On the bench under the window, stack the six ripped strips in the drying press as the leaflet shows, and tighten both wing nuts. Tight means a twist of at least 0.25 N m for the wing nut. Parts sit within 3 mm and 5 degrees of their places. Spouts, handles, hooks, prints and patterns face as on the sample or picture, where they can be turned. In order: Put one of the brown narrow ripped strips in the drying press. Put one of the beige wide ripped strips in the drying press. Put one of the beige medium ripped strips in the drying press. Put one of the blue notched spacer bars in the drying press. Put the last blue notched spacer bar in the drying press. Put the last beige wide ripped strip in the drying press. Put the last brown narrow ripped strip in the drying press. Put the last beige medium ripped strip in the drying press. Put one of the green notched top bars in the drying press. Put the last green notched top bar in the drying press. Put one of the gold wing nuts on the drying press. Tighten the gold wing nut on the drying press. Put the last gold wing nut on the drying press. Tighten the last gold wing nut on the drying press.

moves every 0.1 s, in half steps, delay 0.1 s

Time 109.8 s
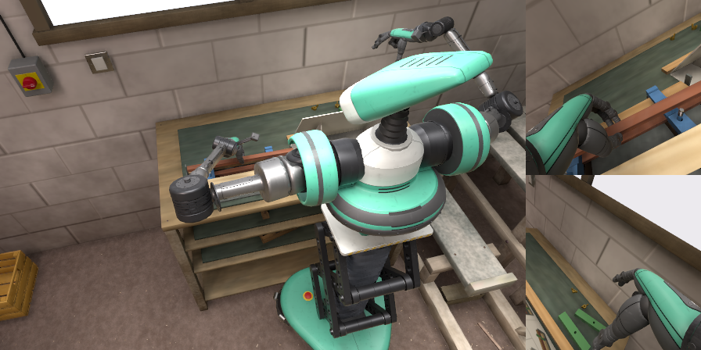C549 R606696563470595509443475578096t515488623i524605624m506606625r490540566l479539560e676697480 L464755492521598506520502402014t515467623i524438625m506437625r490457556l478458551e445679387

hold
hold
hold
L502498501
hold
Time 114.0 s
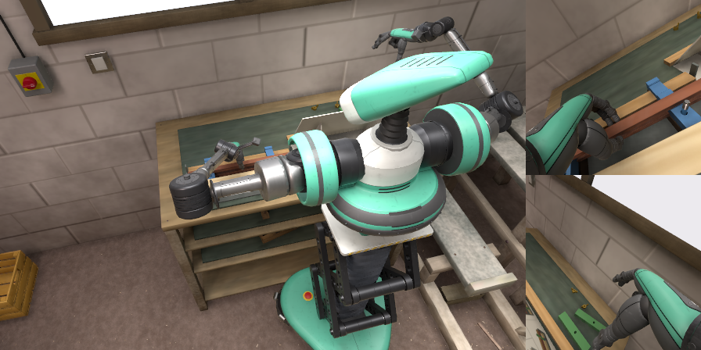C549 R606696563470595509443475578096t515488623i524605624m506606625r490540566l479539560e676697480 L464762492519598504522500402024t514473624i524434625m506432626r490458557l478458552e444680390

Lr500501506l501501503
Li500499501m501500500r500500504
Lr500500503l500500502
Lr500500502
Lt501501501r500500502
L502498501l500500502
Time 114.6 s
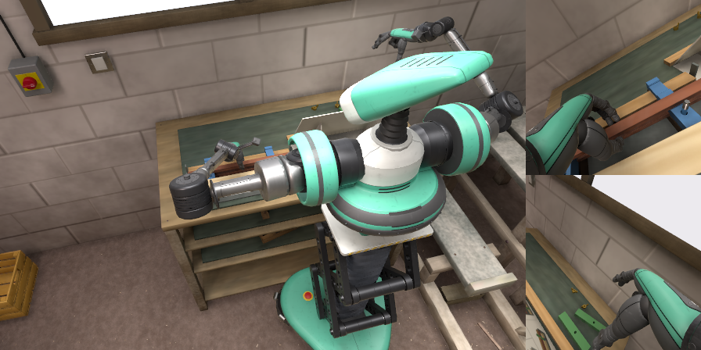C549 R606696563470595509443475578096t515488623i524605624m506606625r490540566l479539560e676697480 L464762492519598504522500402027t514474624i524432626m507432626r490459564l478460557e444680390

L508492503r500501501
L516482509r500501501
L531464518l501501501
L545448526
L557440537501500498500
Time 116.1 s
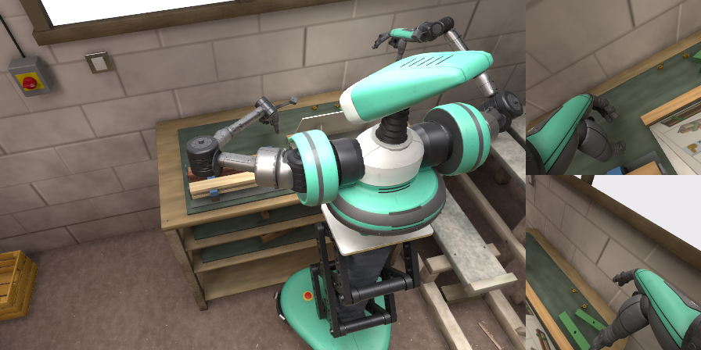C549 R606696563470595509443475578096t515488623i524605624m506606625r490540566l479539560e676697480 L500750532521598505522500402041t515481625i524425626m507425626r490460566l479461560e446690433

L555558556
L549568541501500498500
L544568528
L531552515
L518534509
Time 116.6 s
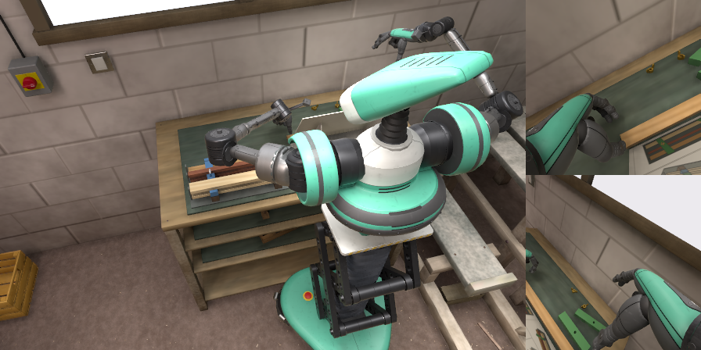C549 R606696563470595509443475578096t515488623i524605624m506606625r490540566l479539560e676697480 L513765544522597505522500403041t515481625i524425626m507425626r490460566l479461560e456698450

L508516503
hold
hold
hold
L490508493
L481516486501500498500
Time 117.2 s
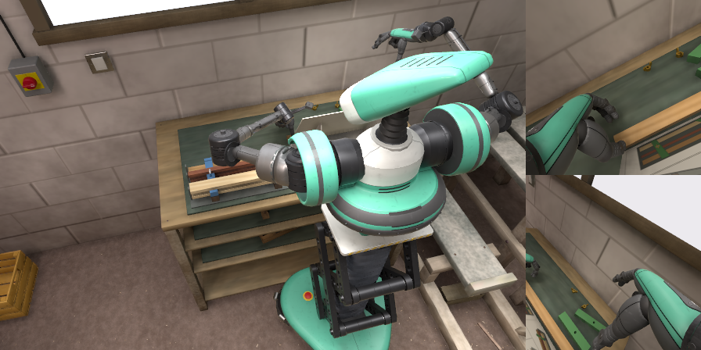C549 R606696563470595509443475578096t515488623i524605624m506606625r490540566l479539560e676697480 L515768544522597506523500403041t515481625i524425626m507425626r490460566l479461560e459700452

L474522481
L478524483
L487528488
L495528496e503506500
L501518508e505502506
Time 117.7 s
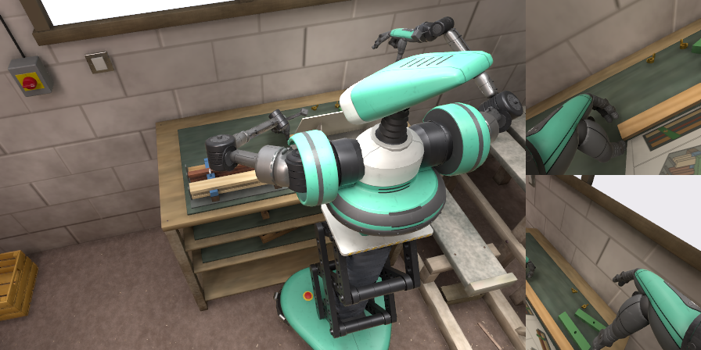C549 R606696563470595509443475578096t515488623i524605624m506606625r490540566l479539560e676697480 L510774541523597506522501403041t515481625i524425626m507425626r490460566l479461560e456702447

L501508518e509500514
L502502521
L503498522
L508498516
L514500508
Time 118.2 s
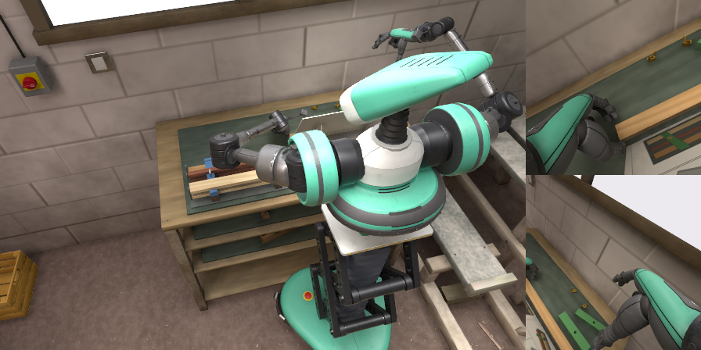C549 R606696563470595509443475578096t515488623i524605624m506606625r490540566l479539560e676697480 L510776545523597506523501403041t515481625i524425626m507425626r490460566l479461560e459703451

L519500502
L516500499
L511500498
hold
hold
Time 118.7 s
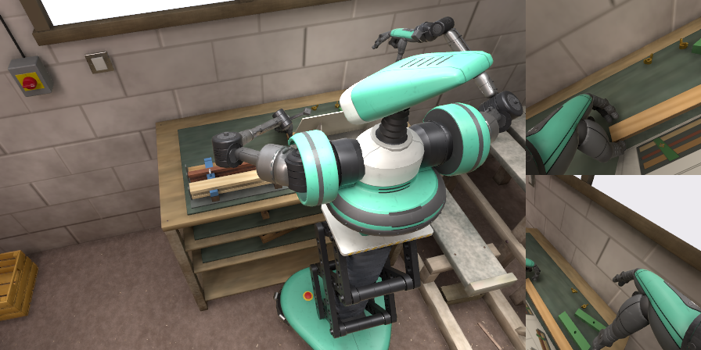C549 R606696563470595509443475578096t515488623i524605624m506606625r490540566l479539560e676697480 L514776546523597506523501403041t515481625i524425626m507425626r490460566l479461560e461704452

hold
L502502501501504498500
L506504502501508498500t500494500i500504500m500504500
Lt500489500i500510500m500509500
Li500513500m500512500
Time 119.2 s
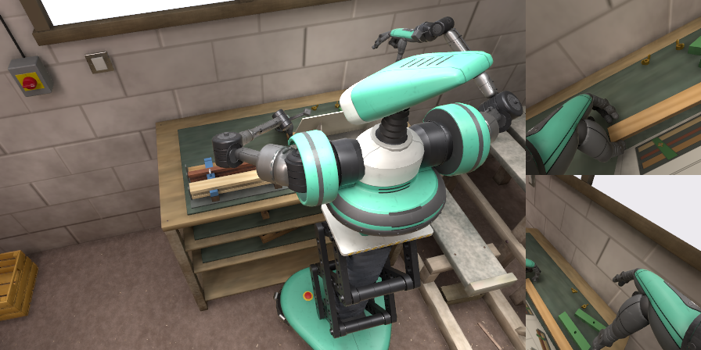C549 R606696563470595509443475578096t515488623i524605624m506606625r490540566l479539560e676697480 L515777546524597506519501402037t515479625i524427626m506427625r490460566l479461560e461704452

Li500507500m500511500
Lt500499499i500501499m499507499
Lt501492498i499505499m499502499
Lt502482495i499510497m499506497r500500498l500500498
Lt503474491i498514496m499510495r500500497
Lt503473491i498515495m500512495l501500497
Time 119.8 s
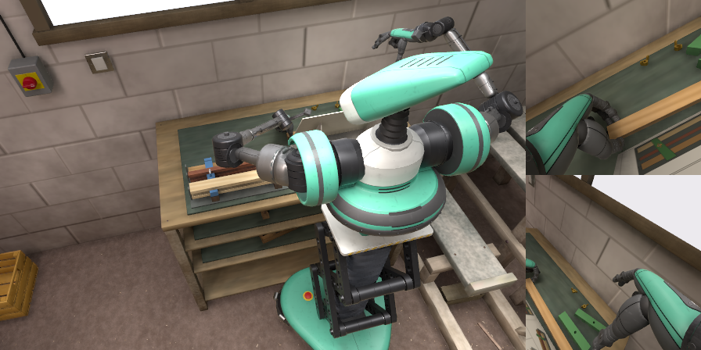C549 R606696563470595509443475578096t515488623i524605624m506606625r490540566l479539560e676697480 L515777546524597506519502402025t515474625i524434626m506433626r490460565l479461559e461704453

Lr500500497
Lr500500497l501499497
hold
Lr500500497l500500498
Ll500500498
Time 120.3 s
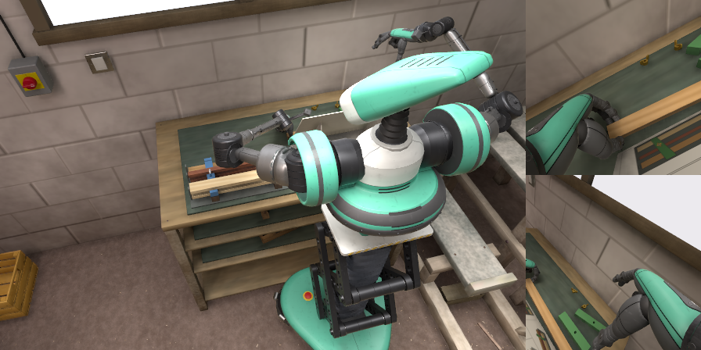C549 R606696563470595509443475578096t515488623i524605624m506606625r490540566l479539560e676697480 L515777546524597506519501402024t515473624i524434626m507434625r490460560l479460555e461704452

L498502499r500499497l500500498
L494500498
L481500496l500499498
L463498493
L446498489t502474491r499499499
L431498489e473480473
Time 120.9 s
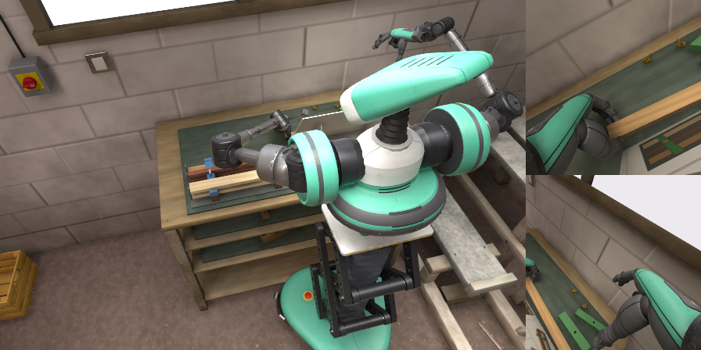C549 R606696563470595509443475578096t515488623i524605624m506606625r490540566l479539560e676697480 L512777545524597506519501402024t515473625i524435626m507434625r490459557l479459552e459703451

L422498487
L418498486r500499499l500499499
L416498485
L416498485
L416498485
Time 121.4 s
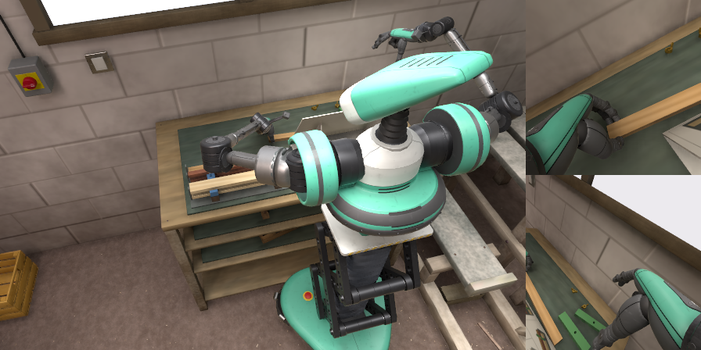C549 R606696563470595509443475578096t515488623i524605624m506606625r490540566l479539560e676697480 L492776542524597506519501402024t515473624i524435626m507434625r490458556l478458551e452699443

L419498485
L427500488e487482478
L438502489
L456500492
L472502494
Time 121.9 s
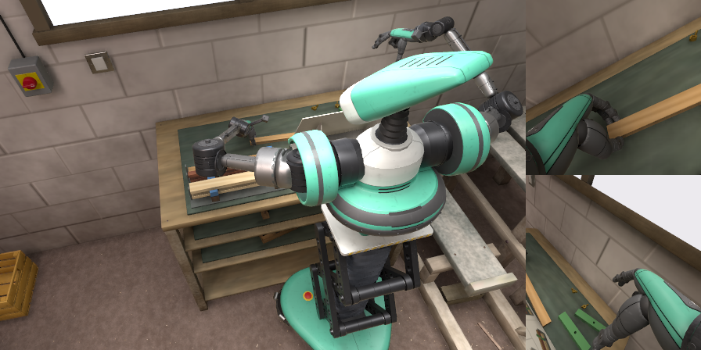C549 R606696563470595509443475578096t515488623i524605624m506606625r490540566l479539560e676697480 L473777539524597506519501402024t514473624i524435626m507434625r490458556l478458551e448695436

L487500498
hold
L498500499
hold
hold
Lt503480494i498511497m499509497
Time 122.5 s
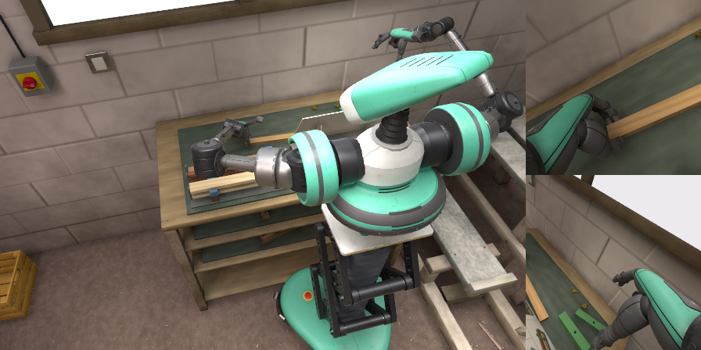C549 R606696563470595509443475578096t515488623i524605624m506606625r490540566l479539560e676697480 L469777538524597506519501402024t514473624i524435626m507434625r490458556l478458551e448695435

Lt501493498i499504499m500503499
Lt500501500i500499500m500499500
Lt500501500
Lt500501500i500498500m500498500
Lt500502500i500498500m500497500
Lt500505500i500493500m500494500r500501501l500501501
Lt501507500i500492500m500490500r500503503l501503503
Lt501505500m499490500r500502506l500501504
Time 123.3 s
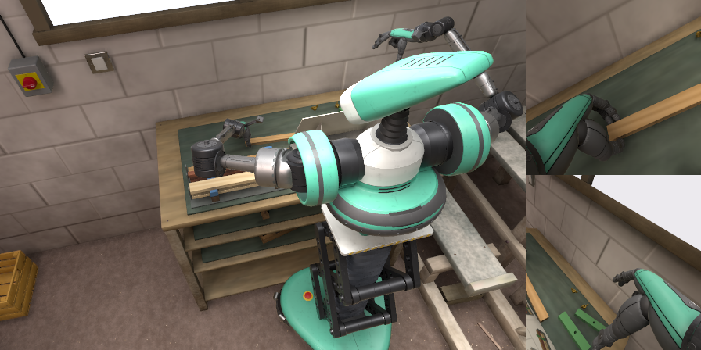C549 R606696563470595509443475578096t515488623i524605624m506606625r490540566l479539560e676697480 L469777538524597506519501402034t514478625i524429626m507429625r490458556l478459551e448695435

Lm499492500l500501503
Li499500500m499495500l501500506
Lr500500502l501501504
Lr500500502l501501504
Lm500500501r500500502l500500502
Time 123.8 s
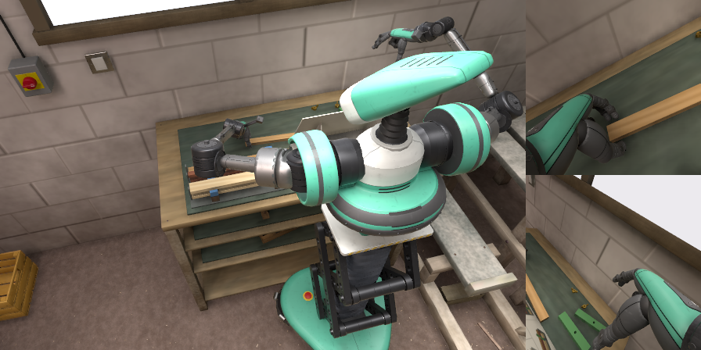C549 R606696563470595509443475578096t515488623i524605624m506606625r490540566l479539560e676697480 L469777538524597506519501402044t515482625i524425626m506420625r490460563l479461558e448695435

Lm500501501r500500502
Lm500502501r500500502
Lm500502500r500500502
Lm500502500
L500498500m500503500
L500494500
L503484500m500503500
L504470501
